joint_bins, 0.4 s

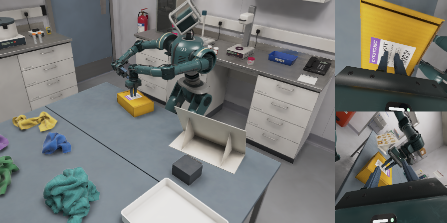R joints 42 70 -65 87 -9 75 4, 411 -244 178, 0 100 0, 43 0 90, 60. L joints 87 0 -101 75 88 -78 -12, 459 -72 91, 4 -1 -100, -100 -3 -4, 17. Torso joints 402. Base. Camera 1294 1462 1028, -51 -68 -53, -81 58 4

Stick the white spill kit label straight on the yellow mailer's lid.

128 129 128 130 128 127 128 139 137 132 127 145 134 126 140 40 127 128 128 128
